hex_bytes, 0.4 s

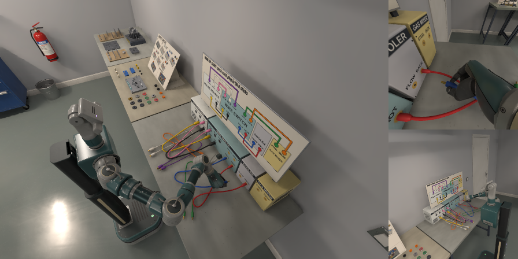R 191 1045 474, 53 82 21, 31 4 -95, 4, tips 17 33 124, 16 59 125, 7 45 62, -10 43 56, -22 42 51. Base. Camera 1979, 0 76 65, 100 -1 0

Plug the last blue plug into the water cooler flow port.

9DB78DAEE8A879E637FFF81E8B478D82B752784800800800800800800800800800800800800
